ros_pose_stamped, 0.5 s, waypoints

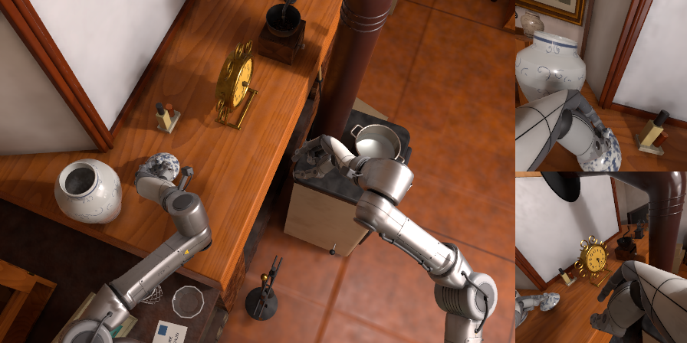R 571 316 1563, -37 65 -67, 90 42 -9, 13, tips 15 30 134, 17 71 135, 7 47 80, -11 44 71. L 494 664 1424, 72 26 -64, 34 -94 0, 4, tips 16 -37 133, 17 -65 135, 7 -49 66, -11 -47 59. Camera 129 243 2596, 35 14 -93, 38 -93 1
right_pose: {position: {x: 0.5712, y: 0.3160, z: 1.5626}, orientation: {x: -0.505, y: -0.760, z: -0.185, w: 0.364}}
right_gripper: {position: 0.0125}
right_thumb: {thumb_x: 0.0152, thumb_y: 0.0301, thumb_z: 0.1341}
right_index: {index_x: 0.0166, index_y: 0.0706, index_z: 0.1355}
right_middle: {middle_x: 0.0066, middle_y: 0.0470, middle_z: 0.0798}
right_ring: {ring_x: -0.0107, ring_y: 0.0439, ring_z: 0.0710}
left_pose: {position: {x: 0.4940, y: 0.6643, z: 1.4238}, orientation: {x: -0.893, y: -0.158, z: -0.416, w: 0.074}}
left_gripper: {position: 0.0045}
left_thumb: {thumb_x: 0.0163, thumb_y: -0.0365, thumb_z: 0.1332}
left_index: {index_x: 0.0167, index_y: -0.0654, index_z: 0.1349}
left_middle: {middle_x: 0.0072, middle_y: -0.0489, middle_z: 0.0664}
left_ring: {ring_x: -0.0108, ring_y: -0.0471, ring_z: 0.0593}

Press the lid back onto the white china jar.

right_pose: {position: {x: 0.5712, y: 0.3162, z: 1.5625}, orientation: {x: -0.505, y: -0.760, z: -0.185, w: 0.364}}
right_gripper: {position: 0.0127}
right_thumb: {thumb_x: 0.0153, thumb_y: 0.0297, thumb_z: 0.1341}
right_index: {index_x: 0.0165, index_y: 0.0705, index_z: 0.1354}
right_middle: {middle_x: 0.0069, middle_y: 0.0474, middle_z: 0.0795}
right_ring: {ring_x: -0.0107, ring_y: 0.0440, ring_z: 0.0703}
left_pose: {position: {x: 0.4907, y: 0.6668, z: 1.4616}, orientation: {x: -0.893, y: -0.158, z: -0.416, w: 0.074}}
left_gripper: {position: 0.0000}
left_thumb: {thumb_x: 0.0214, thumb_y: -0.0771, thumb_z: 0.1132}
left_index: {index_x: 0.0247, index_y: -0.0263, index_z: 0.1130}
left_middle: {middle_x: 0.0072, middle_y: -0.0489, middle_z: 0.0674}
left_ring: {ring_x: -0.0108, ring_y: -0.0473, ring_z: 0.0591}
